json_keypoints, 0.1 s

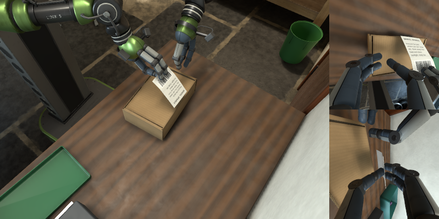R 545 14 181, 86 1 -50, 50 1 86, 0, tips 0 -7 144, 12 7 146, -12 6 146. L 564 110 151, 7 -31 -95, -1 -95 31, 10, tips 0 14 145, 12 -13 147, -12 -12 146. Base. Camera 799 -376 745, -27 44 -86, 85 53 1
{"right": {"points": [441.2, 12.8, 241.3, 540.0, 13.9, 172.4, 550.0, 14.0, 189.7], "thumb": [0.0, -6.7, 144.1], "index": [11.5, 7.0, 145.7], "middle": [-11.5, 5.9, 145.8]}, "left": {"points": [555.8, 147.5, 264.9, 564.2, 95.5, 156.0, 564.4, 123.9, 146.6], "thumb": [0.0, 14.2, 145.2], "index": [11.5, -13.2, 146.8], "middle": [-11.5, -12.3, 146.2]}, "base": [0.0, 0.0, 0.000]}

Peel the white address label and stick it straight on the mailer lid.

{"right": {"points": [441.4, 12.7, 241.4, 540.1, 14.0, 172.4, 550.2, 14.2, 189.8], "thumb": [0.0, -1.6, 142.0], "index": [11.5, 0.1, 142.8], "middle": [-11.5, -1.0, 142.4]}, "left": {"points": [556.0, 147.4, 264.8, 564.4, 95.3, 155.9, 564.6, 124.0, 146.4], "thumb": [0.0, 14.5, 145.3], "index": [11.5, -13.6, 146.4], "middle": [-11.5, -12.7, 146.4]}}
